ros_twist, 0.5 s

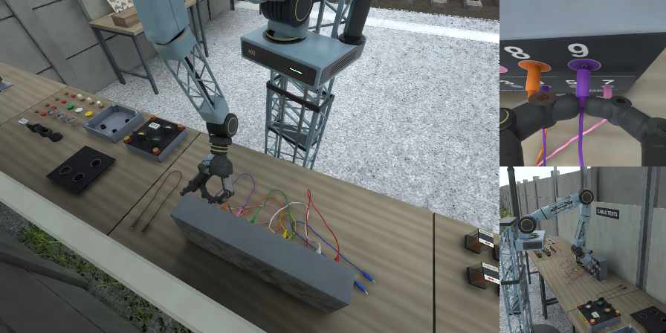R 599 148 146, 57 32 -76, 30 -94 -17, 1, tips 0 -14 157, 30 116 164, 0 10 160, -30 118 163. Camera 781 546 855, -43 -46 -78, -70 71 -3

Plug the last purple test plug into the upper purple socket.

twist: {linear: {x: 0.011, y: 0.005, z: -0.003}, angular: {x: 0.00, y: 0.00, z: 0.00}}
gripper: {position: 0.000}
thumb: {thumb_x: 0.000, thumb_y: -0.011, thumb_z: 0.009}
index: {index_x: 0.000, index_y: -0.021, index_z: 0.016}
middle: {middle_x: 0.000, middle_y: 0.017, middle_z: 0.016}
ring: {ring_x: 0.000, ring_y: -0.019, ring_z: 0.015}
